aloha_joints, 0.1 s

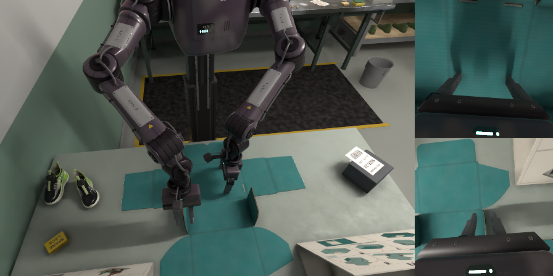R joints 73 36 -91 65 -56 -19 123, 648 -255 87, 34 -5 -94, -15 -99 -1, 32. L joints 74 -5 -113 53 -57 5 51, 498 -70 16, -2 -15 -99, -99 17 0, 104. Torso joints 872. Base. Camera 974 -271 839, -63 18 -75, 28 96 -1
[1.297, -0.083, -1.969, 0.924, -0.993, 0.087, 0.895, 0.94, 1.267, 0.631, -1.589, 1.139, -0.984, -0.338, 2.141, 0.29, 0.872, 0.000, 0.000, 0.000]

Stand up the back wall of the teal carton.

[1.279, -0.086, -1.978, 0.910, -0.975, 0.086, 0.885, 0.95, 1.209, 0.551, -1.604, 0.991, -0.918, -0.311, 2.075, 0.20, 0.872, 0.000, 0.000, 0.001]
